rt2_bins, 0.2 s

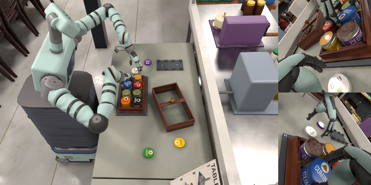R 464 -42 866, 1 1 -100, 70 71 2, 46, tips 13 14 104, 20 74 107, 4 72 105. L 504 132 845, 0 0 -100, -70 71 0, 72, tips 13 3 104, 20 -82 105, 5 -82 105. Base. Camera 617 -945 1873, -6 64 -77, 100 3 -5

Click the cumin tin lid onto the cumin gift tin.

0 127 128 133 128 128 128 155 128 128 128 128 128 128 128 128 128 128 128 128 128 128 128 25 128 128 128 128 128 128 128 128 128 128 128 128
